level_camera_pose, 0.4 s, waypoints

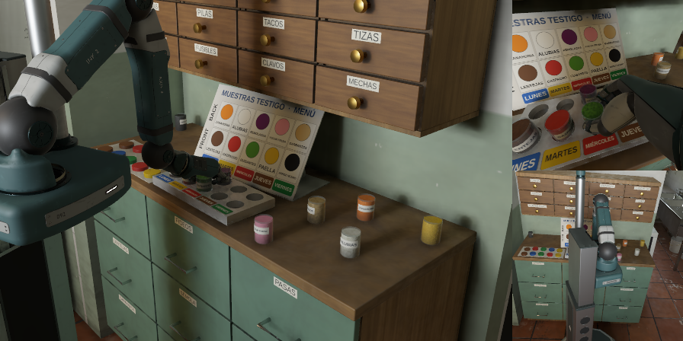R -144 589 1379, -11 71 70, 99 1 14, 39, tips 16 20 125, 22 74 126, 4 74 125. Base. Camera 1500, 0 38 92, 100 0 0
R464647595489571570599501514039t500500500i500500500m500500500 B500500500

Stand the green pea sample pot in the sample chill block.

R464647595489571570599501514052t500493500i500506500m500506500
